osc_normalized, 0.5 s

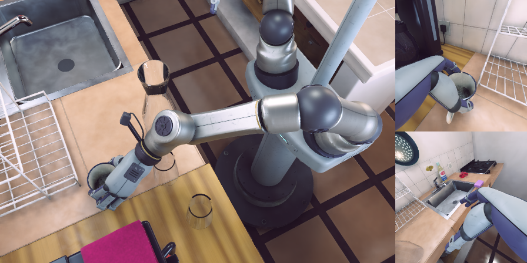R 312 -246 232, 67 27 -69, 31 -95 -7, 106, tips 16 -12 136, 28 115 137, 6 116 138, -18 116 134. L 725 42 55, 42 -45 -79, -74 -68 0, 68, tips 17 -8 137, 26 -90 138, 6 -94 138, -15 -91 134. Camera 681 416 893, -24 -41 -88, -88 47 2

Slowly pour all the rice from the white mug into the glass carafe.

[0.000, 0.000, 0.000, 0.000, 0.000, 0.000, -1.00, 0.000, 0.000, 0.000, 0.000, 0.000, 0.000, 0.000, 0.000, 0.000, 0.000, 0.000, 0.000, -0.052, 0.001, 0.315, -0.001, 0.001, -0.035, 0.00, 0.000, 0.000, 0.000, 0.000, 0.000, 0.000, 0.000, 0.000, 0.000, 0.000, 0.000, 0.000]
